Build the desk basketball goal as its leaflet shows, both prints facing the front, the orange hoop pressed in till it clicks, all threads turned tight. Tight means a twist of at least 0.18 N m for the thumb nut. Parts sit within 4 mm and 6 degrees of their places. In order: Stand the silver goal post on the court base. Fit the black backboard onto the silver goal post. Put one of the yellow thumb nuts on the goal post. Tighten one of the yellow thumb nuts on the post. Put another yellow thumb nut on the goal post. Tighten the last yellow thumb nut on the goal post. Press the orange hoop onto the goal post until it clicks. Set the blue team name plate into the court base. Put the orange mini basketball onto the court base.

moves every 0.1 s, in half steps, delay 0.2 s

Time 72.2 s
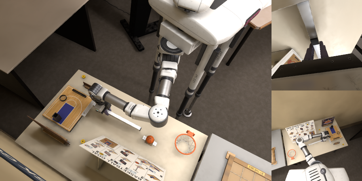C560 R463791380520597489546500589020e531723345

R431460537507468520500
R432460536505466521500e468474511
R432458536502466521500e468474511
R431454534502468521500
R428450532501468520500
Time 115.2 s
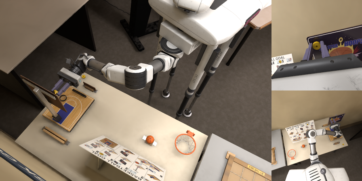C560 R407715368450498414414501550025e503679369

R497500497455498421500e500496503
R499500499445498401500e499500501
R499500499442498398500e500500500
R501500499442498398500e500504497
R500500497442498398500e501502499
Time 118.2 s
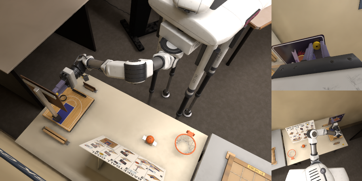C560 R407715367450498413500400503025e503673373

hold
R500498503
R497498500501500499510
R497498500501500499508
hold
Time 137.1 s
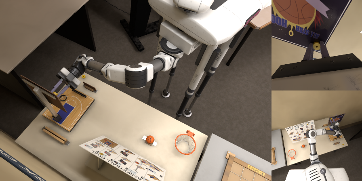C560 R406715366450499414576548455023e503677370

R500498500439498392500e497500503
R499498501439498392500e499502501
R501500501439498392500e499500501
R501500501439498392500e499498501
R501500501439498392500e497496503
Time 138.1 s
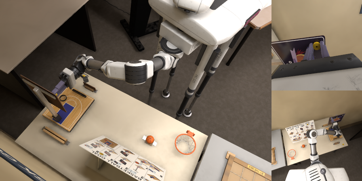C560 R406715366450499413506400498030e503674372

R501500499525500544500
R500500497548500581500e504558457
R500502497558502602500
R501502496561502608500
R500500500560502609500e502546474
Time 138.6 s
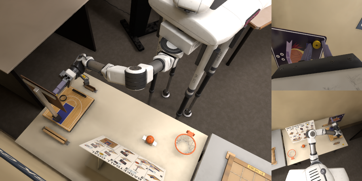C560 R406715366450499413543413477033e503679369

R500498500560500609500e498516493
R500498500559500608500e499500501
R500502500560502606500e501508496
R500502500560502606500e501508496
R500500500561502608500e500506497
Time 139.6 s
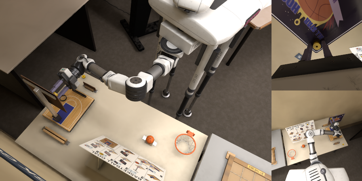C560 R406715366450498414532592479033e504691362

R500500500560502606500e500498500
R500500500560502606500e499498501
R500500500560500609500e499498501
R500500500560500609500e499498501
R500500500561502608500e501498501
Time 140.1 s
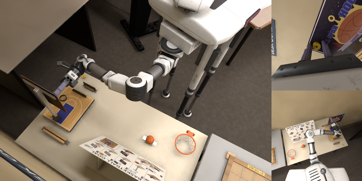C560 R406715366449498414442575532033e504690362

R500500500561502608500e501496501
R500500500561502608500e500500500
R500500500560500609500e500504497
R500502500557500601467e498534487
R500500500537500563500
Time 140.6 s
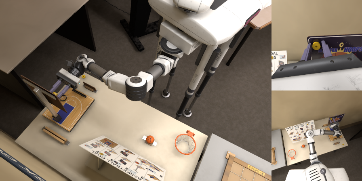C560 R406715366450498414417473549033e504690362

R500500497514500523500
hold
R500498500499500501500
hold
hold
hold
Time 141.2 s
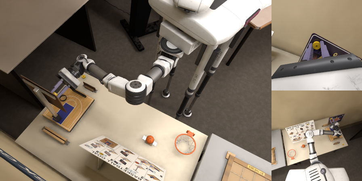C560 R406715366450498413435434538024e503695360

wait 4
R501498501475500456500
R500496503449500413500e502420534
R500496503440500394500
R500496503440498394500
R501496501439498395500e498458526
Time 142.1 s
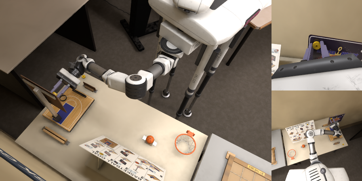C560 R406715366450498414417474549024e503688363

R501498501437498394500e499482510
R503498500439498392500e501496501
R501498501439498392500e501502499
R501498501439498392500e501506496
R501498501439498392500e500498500
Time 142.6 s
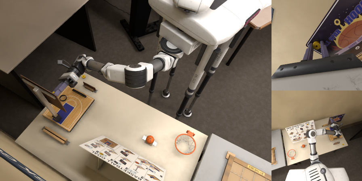C560 R406715366450498414443575532024e503677370

R501498501439498392500e501496501
R501500501439498392500e501502499
R501500501440498394500e500502500
R501500501439498392500e499498501
R500500503439498392500e500500500
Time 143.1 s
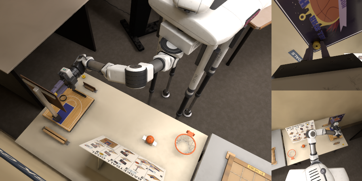C560 R406715366450498414533592479024e503678369

R500500503439498392500e499500501
R500500500439498392500e499498501
R501500501439498392500e499500499
R501502501439498392500e499500501
R501500501439498392500e499500501
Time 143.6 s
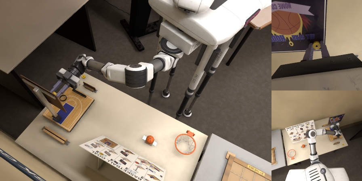C560 R406714366450498414586505450024e503677370

R501500501439498392500e499504499
R501500501439498392500e498508496
R501500501439498392500e499492507
R501500501443498399510e498486511
R500498503463498437509
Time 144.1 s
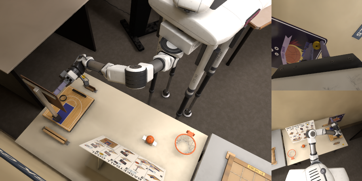C560 R406715366450499414542412477024e503678369

R500498503485498475500
hold
R500500500505500507500
R500502497525502544500e505534474
R501502499546502583500
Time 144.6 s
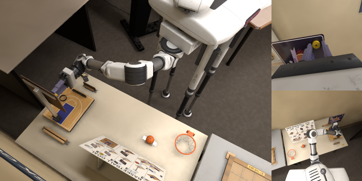C560 R407715366450498413506400499033e503675372

R501502496560500604500e504582452
R500498497561502608500e501570463
R500500497560500609500e502538480
R501498501559500608500e498510496
R500500503559502608500e500500500
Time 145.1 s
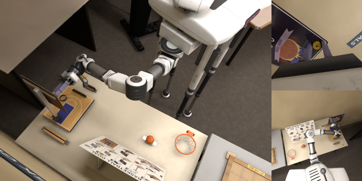C560 R406715366450499414571443459033e504689363

R500500500559502608500e504496498
R499500499561502608500e501496501
R500500500561502608500e501496501
R500500500561502608500e499500501
R500500500561502608500e500500500
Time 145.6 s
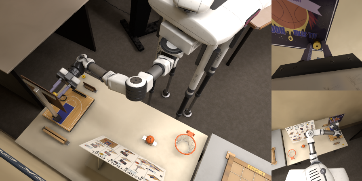C560 R406715366450499414575549456033e504690362

R500500500561502608500e500500500
R500500500559502608500e500498500
R500500500559502608500e499498501
R500500500561502608500e499500501
R500500500561502608500e501496501
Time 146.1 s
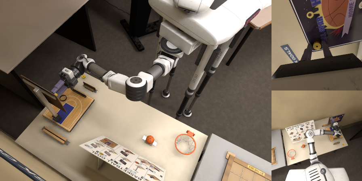C560 R406715366450498414494600501033e504690362

R500500500561502608500e499500501
R500500500561502608500e499500501
R500500500561502608500e499498501
R501500499561500608500e497498503
R500500500561500608500e499498501
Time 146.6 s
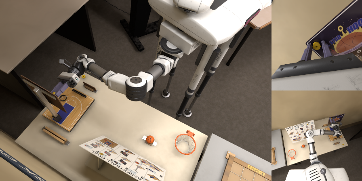C560 R406715366449498414420538546033e504690362

R500500500561502608500e500508497
R500500500557502601467e500522492
R501500499535500565500
hold
R500500500502500504500
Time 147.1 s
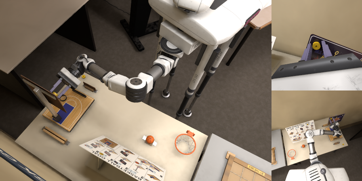C560 R407715366450498414433438540033e504692361

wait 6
R499502501
hold
hold
R499502501475500456500e499458518
R499502501452500413500
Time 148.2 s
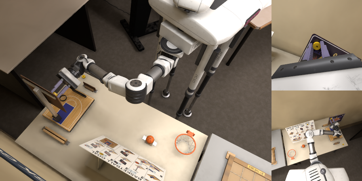C560 R406715366450498413436434539025e503694361

R499502504440498394500
R497502503439498392500e496436540
R499502501440498391500e498466523
R500502503440498391500e500486508
R500502503441498392500e501496501
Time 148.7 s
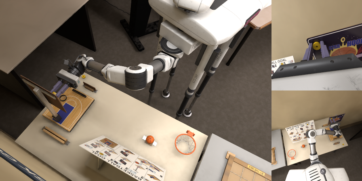C560 R406715366450498413415518549025e503679369

R500502503440498394500e500502497
R499502501439498392500e500502497
R500502500440498391500e500498500
R501502501439498392500e500500500
R501500501439498392500e501506496
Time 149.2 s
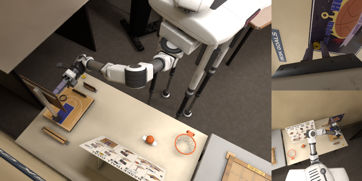C560 R406715366450498414476596512025e503677370

R501500501439498392500e500502500
R500500503439498392500e499500501
R500500503439498392500e499502499
R500498503442498398500e499496504
R501498501454498420500e499496504
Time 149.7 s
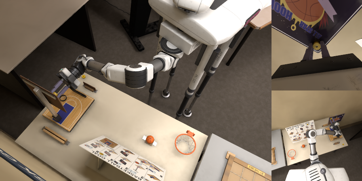C560 R406715366450498414564566461025e503677370

R500498503469500445500e499500501
R500500500478500461500e500500500
R500500500479500464500e500504497
R500500500501500501500e500500500
hold
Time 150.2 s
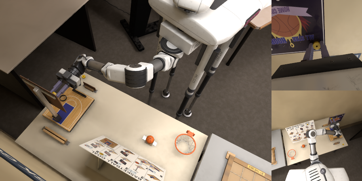C560 R406715366450499414586506450023e503677370

hold
hold
hold
R499500501495500490500e500508494
R500500500488500478500e501510493
R501500499483500471500
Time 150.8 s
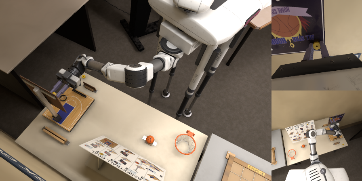C560 R406715366450499414586509450023e503677370

R503500500482500470500
hold
R500500500495500490500
R500500500
hold
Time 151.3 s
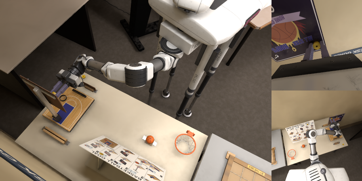C560 R406715366450499414586488450023e503676370

R501500501497500497517
hold
hold
hold
R500500500
hold
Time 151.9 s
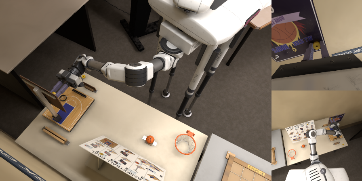C560 R406715366449499414586487450026e503676370

hold
hold
R512500522
R525502544501498499500
R531510561507498504500e487508505
R528520564517498511500
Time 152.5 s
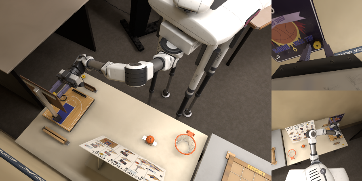C560 R407715367450499414586486450040e503676371

R518528552525496517500
R507530536529494521500
R501532528532496524500
R501532528532496524500
R500532530531494523500
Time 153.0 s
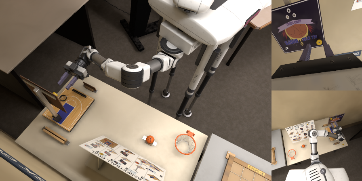C560 R413720381451508413587503452040e498681371

R500532530531494523500e482532499
R500532530531494523500e485518505
R501530531531492523500e486506509
R501530531532490521500e484504512
R500532530532490521500e485502513
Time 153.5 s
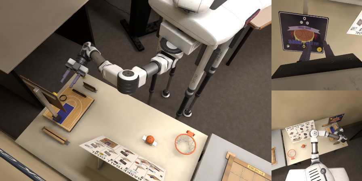C560 R413728389452522415585535461040e494689370

R500532530529488521500e485504513
R501532531529488521500e485516508
R501530531531488520500e486510509
R501530531531486520500e488506510
R501530531529484521500e488498513
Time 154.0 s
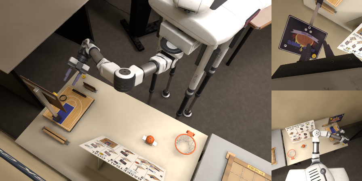C560 R413736397455536419579559483040e490691373

R500532533531484520500e486506512
R500532533531484520500e486512509
R501532531529482519500e488508510
R501530531528480517500e486510512
R503530532528480517500e488508510
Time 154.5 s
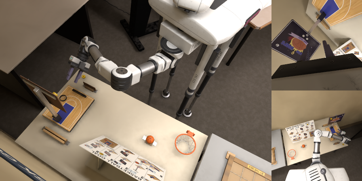C560 R414745405458550425567574512040e486693376

R503530532529480519500e491504510
R501530531529478519500e489510509
R500530533529478516500e489506512
R500530533528478514500e489506512
R503530532526476516500e488518508
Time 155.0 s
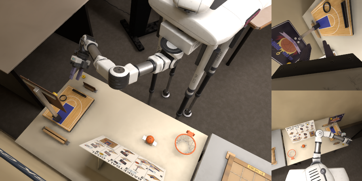C560 R414753414462562432549576543040e483695379

R503530532525474514503e488518508
R501530531526474513500e489508512
R503530532526474513504e492496515
R503530532526474513500e492506509
R503530532525472512500e490520505
